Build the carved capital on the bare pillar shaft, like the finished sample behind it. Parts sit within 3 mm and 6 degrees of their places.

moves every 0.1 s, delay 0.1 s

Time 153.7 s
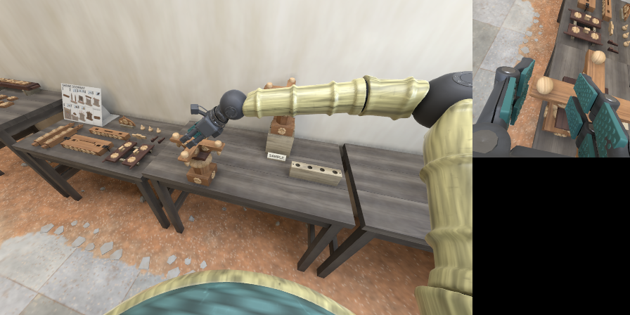C543 R458597383429567522529500596049e610539334 E509543

R514488495
R507493498
hold
hold
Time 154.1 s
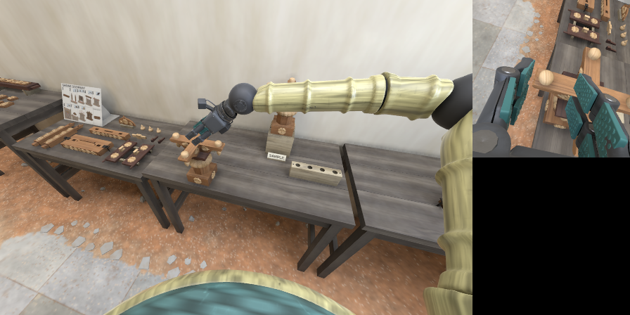C543 R464592381429567522529500596049e617538330 E509543

hold
hold
hold
hold
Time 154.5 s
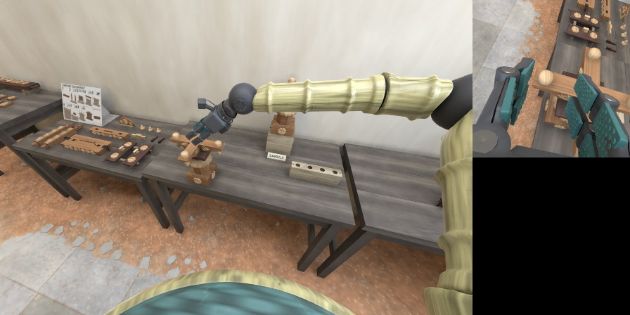C543 R464592381429567521529500596049e617538330 E509543

hold
hold
hold
hold
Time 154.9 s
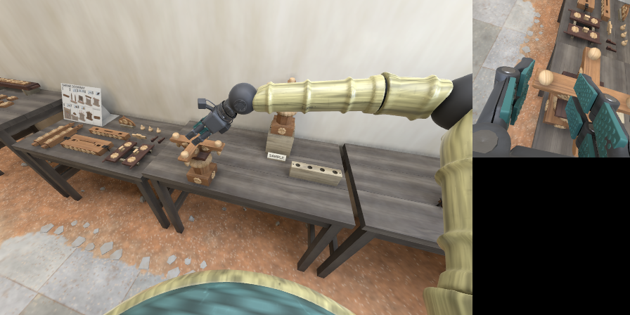C543 R464592381429567521529500596049e617538330 E509543

done
